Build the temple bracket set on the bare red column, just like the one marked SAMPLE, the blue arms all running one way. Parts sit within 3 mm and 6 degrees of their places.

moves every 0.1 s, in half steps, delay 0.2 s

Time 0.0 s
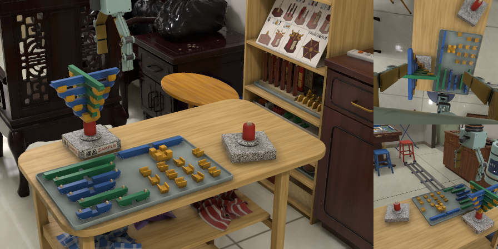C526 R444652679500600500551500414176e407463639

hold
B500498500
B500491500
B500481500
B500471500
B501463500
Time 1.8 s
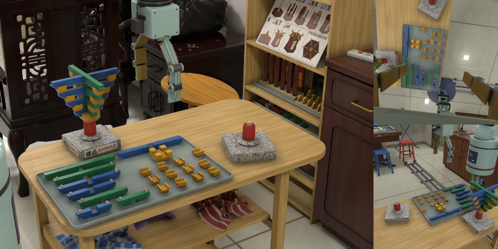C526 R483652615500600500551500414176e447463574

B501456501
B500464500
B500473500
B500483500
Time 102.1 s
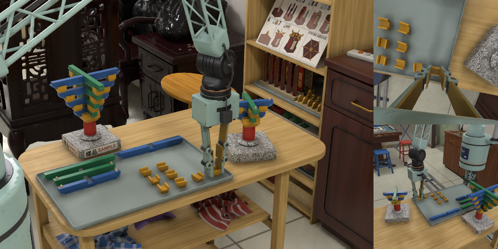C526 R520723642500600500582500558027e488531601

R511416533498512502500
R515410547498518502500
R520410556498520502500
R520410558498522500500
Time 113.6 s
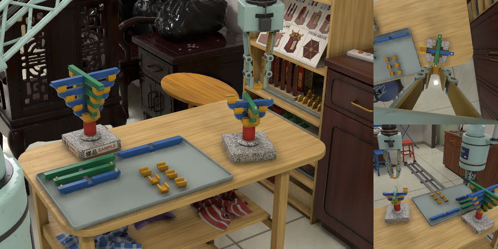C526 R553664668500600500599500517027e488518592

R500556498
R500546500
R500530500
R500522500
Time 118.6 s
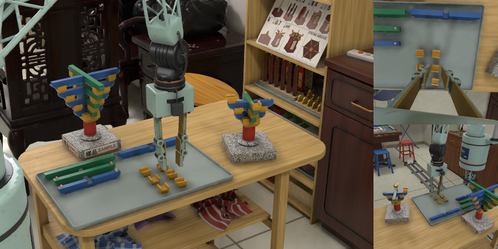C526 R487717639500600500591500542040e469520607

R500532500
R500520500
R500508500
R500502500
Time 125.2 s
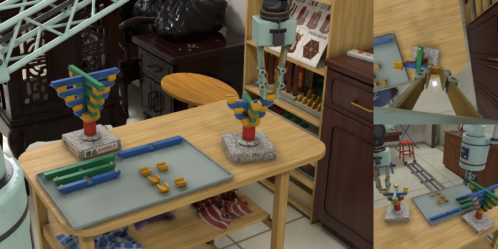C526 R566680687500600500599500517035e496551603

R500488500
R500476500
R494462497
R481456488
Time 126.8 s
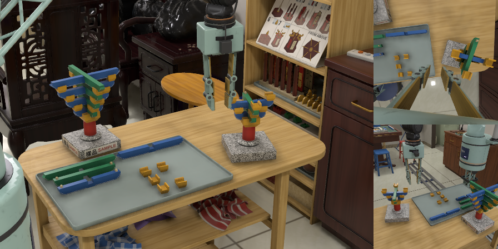C526 R520679659501600501596498529039e474506594

R418552448498494502500
R418550448498494502500
R420552448498492502500
R420552450496492504500
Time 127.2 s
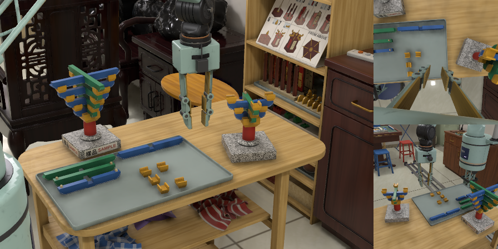C526 R502690648501600501594498534039e468504596

R420554450498492504500
R423556452498492502500
R427558453498494502500
R436556460498496502500
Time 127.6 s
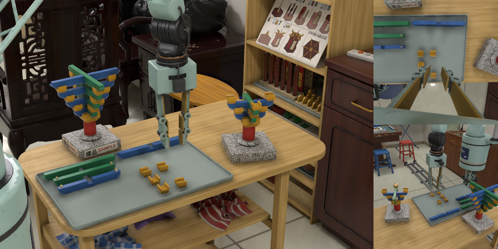C526 R486701637501600501592499539039e464506601

R455550470498496502500
R470544481
R485536489
R496524496
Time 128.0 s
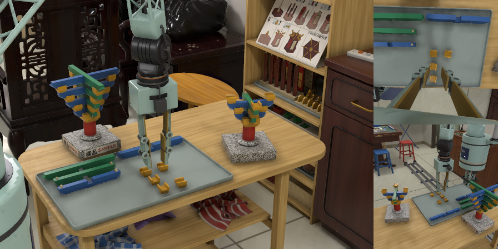C526 R476711632501600501591499542039e462511605

hold
R502504500
hold
R500500500
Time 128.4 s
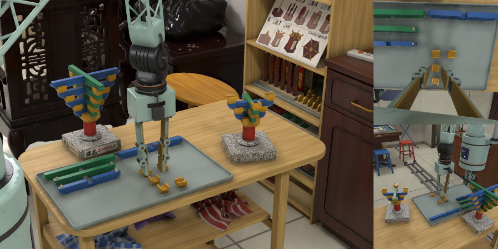C526 R474715631500600500591500542039e462516608

hold
hold
hold
R500510500
R500520500
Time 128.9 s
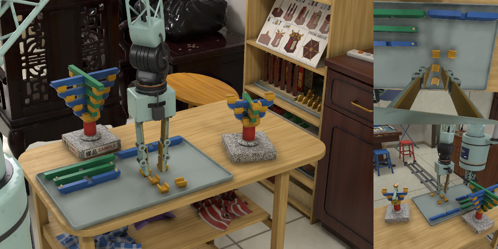C526 R474715631500600500591500542039e462516608

R500534500500498500500
R500538500
R500532500
R500520502
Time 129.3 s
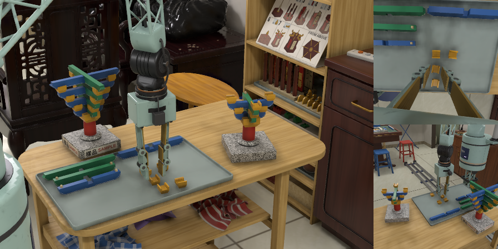C526 R474721631500600500590501543039e464521611

R500508500
R500504500
hold
hold
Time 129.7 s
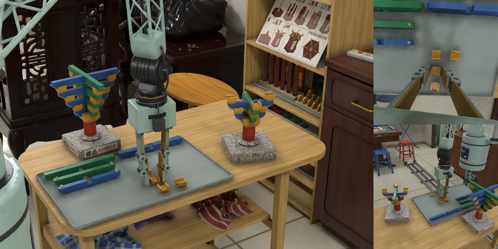C526 R474724631500600500590500543039e464524612

R500500500500500500460
hold
hold
hold
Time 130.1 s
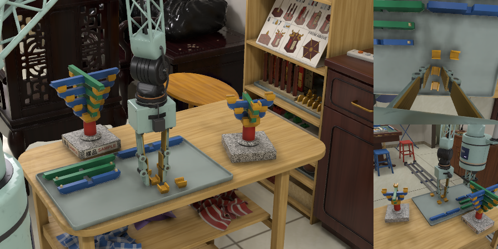C526 R474724631500600500590500543037e464524612

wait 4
R500488500
R500472500
R502444504
R509422509
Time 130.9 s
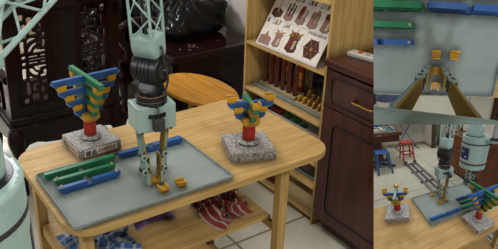C526 R474723631500600500590500543027e464521611

R520406518498504500500
R531404529498506500500
R543408542498508502500
R551414551498508502500
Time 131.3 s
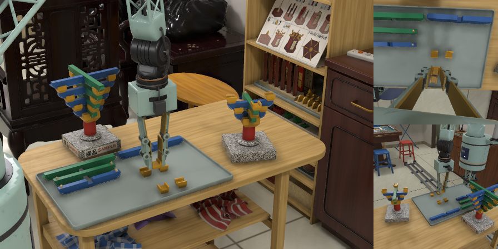C526 R477706633501600501591499541027e461506603

R558422556498508500500
R560428560500508500500
R565434564500508498500
R567436565502508498500
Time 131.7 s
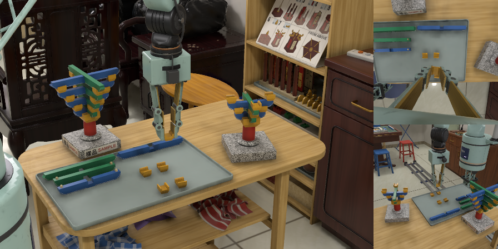C526 R488688644499600499593501536027e461499596

R567438567502508498500
R569438567502508498500
R569442567502508500500
R571446569502508500500
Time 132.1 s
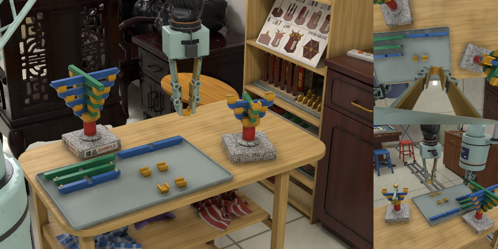C526 R502674657499600499595501531027e464498594

R572450571502508498500
R572452571502508498500
R574460573502508498500
R578466576504508498500
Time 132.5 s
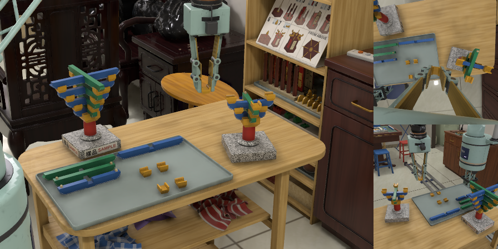C526 R515664669499600499597502526027e468502595

R580480578504508498500
R580492578504506498500
R576506577504506496500
R569514569504506496500
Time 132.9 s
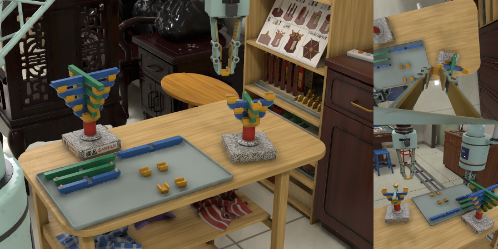C526 R533656686498600498598502520027e477519602

R554528555
R538538538
R520536520
R507524507
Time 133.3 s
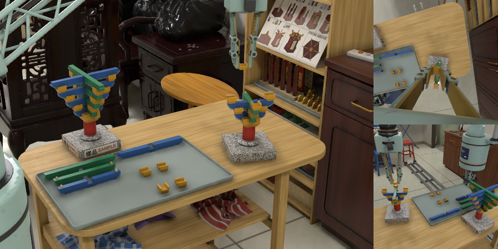C526 R546659698499600498599502517027e483540608

R500512500
hold
hold
hold
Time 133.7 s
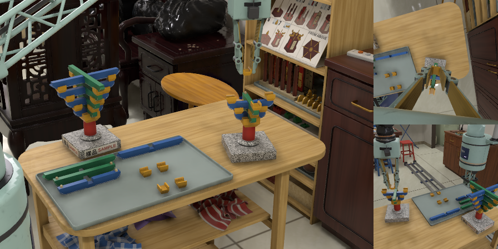C526 R548663700500600500599500517027e483541608

hold
hold
hold
R500514500
R500528500
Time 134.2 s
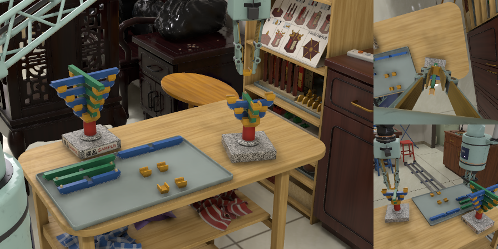C526 R548663700500600500599500517027e483541608

R500548502
R500558502
R502558500
R500546500
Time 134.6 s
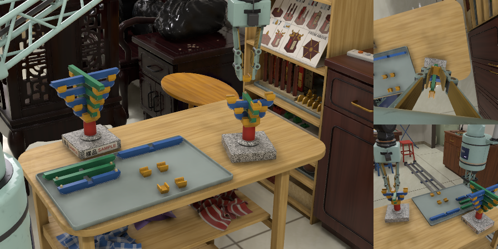C526 R548672700500600499599500517027e484546610

R500530500
R498520500
R498508498
hold
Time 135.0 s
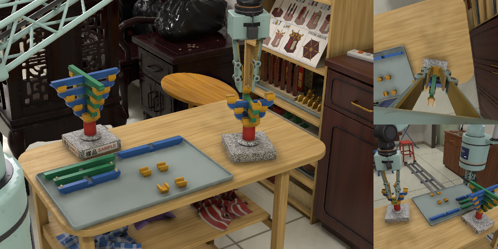C526 R548679700500600500599500517027e485550611

hold
hold
R500500502500500500510
R500500502500500500508
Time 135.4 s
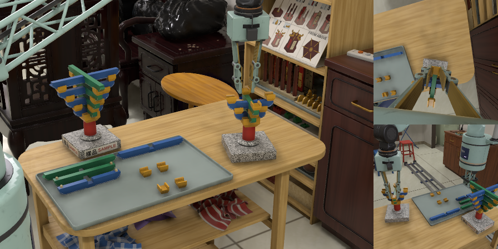C526 R547680700500600500599500517027e485550611

R500500500
hold
R500498500
R500488500
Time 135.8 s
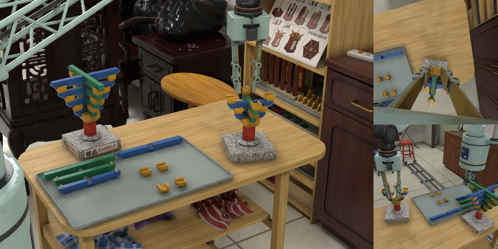C526 R547680700500600500599500517036e485550611

R500474498
R491460493
R476458486500502500500
R449464469500508500500
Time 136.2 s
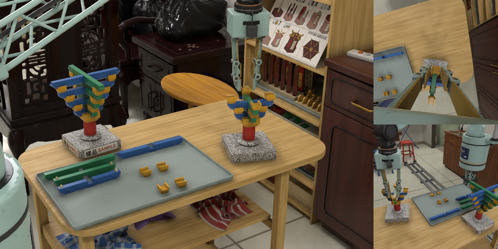C526 R547675699500600500599500517035e484546610

R425474453500514500492
R408484443498522500500
R404492442498528502500
R401500440496532504500
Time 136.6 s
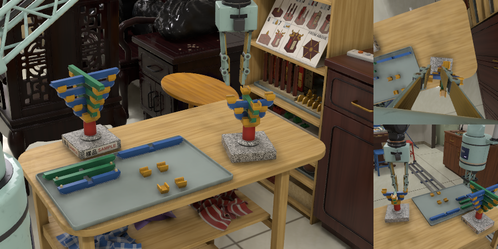C526 R533669691501600502600499507033e476525605

R403504440496534504500
R404514442496534502500
R404520442496534502500
R404524442496534504500
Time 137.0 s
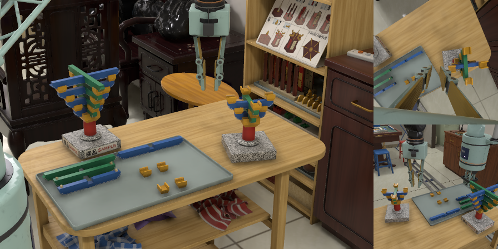C526 R512671679502600502598499483028e466508601

R405528441496534504500
R407532441496532504500
R408536443496532504500
R410540445496534504500
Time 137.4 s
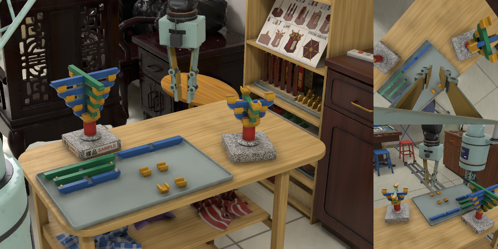C526 R495675668502600502592499462028e459501600

R410540445496534504500
R410542445496532502500
R410544445496532502500
R410544445498534502500
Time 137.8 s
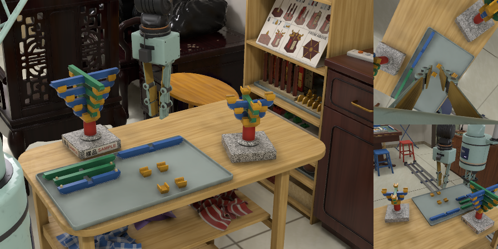C526 R473685655501600501578500438028e448497602

R410546445498534504500
R410544445498532504500
R412544445498530502500
R412546445498526502500
